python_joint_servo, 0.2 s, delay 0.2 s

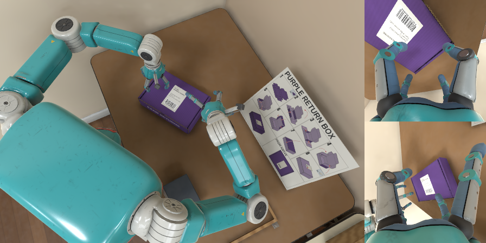R joints 34 46 -15 135 -126 87 52, 450 -187 246, 59 43 -68, -76 2 -65, 70, tips 0 -42 123, 94 0 111, 0 41 123, -93 0 111. L joints 83 32 -69 92 -93 94 -104, 447 68 171, -3 2 -100, -100 0 3, 90, tips 0 51 123, 52 0 123, 0 -52 123, -52 0 123. Torso joints 414. Base. Camera 109 -288 1018, 27 18 -94, 54 -84 -1
right.servo_j([0.599, 0.796, -0.265, 2.353, -2.196, 1.523, 0.906])
right.gripper.move(0.070)
right.move_thumb(0.000, -0.042, 0.123)
right.move_index(0.094, 0.000, 0.111)
right.move_middle(0.000, 0.041, 0.123)
right.move_ring(-0.093, 0.000, 0.111)
left.servo_j([1.445, 0.557, -1.202, 1.611, -1.617, 1.636, -1.814])
left.gripper.move(0.090)
left.move_thumb(0.000, 0.051, 0.123)
left.move_index(0.052, 0.000, 0.123)
left.move_middle(0.000, -0.052, 0.123)
left.move_ring(-0.052, 0.000, 0.123)
torso.move(0.414)
base.move(0.000, 0.000, 0.000)

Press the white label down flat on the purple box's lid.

right.servo_j([0.599, 0.796, -0.265, 2.353, -2.197, 1.523, 0.906])
right.move_index(0.096, 0.000, 0.108)
right.move_middle(0.000, 0.042, 0.123)
right.move_ring(-0.096, 0.000, 0.108)
left.servo_j([1.425, 0.775, -1.146, 1.745, -1.549, 1.680, -1.889])
left.move_thumb(0.000, 0.052, 0.123)
left.move_ring(-0.053, 0.000, 0.123)
